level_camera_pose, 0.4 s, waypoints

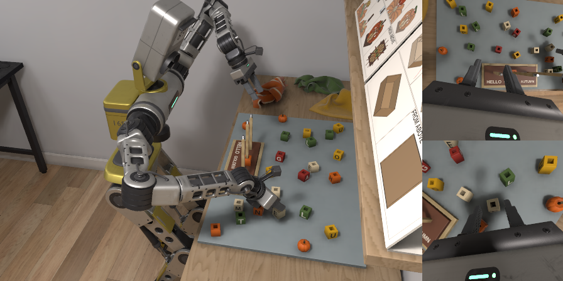R 166 943 952, 54 76 35, 54 0 -84, 47. L 137 763 1329, 49 85 -21, -40 1 -92, 47. Base. Camera 1027, -2 59 81, 100 4 0
R542736488554576535554500416047 L534691582549585479460501408047 B500500500

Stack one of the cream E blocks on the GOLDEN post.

R543738489554577535554501416047 L547688621530593477440500420047
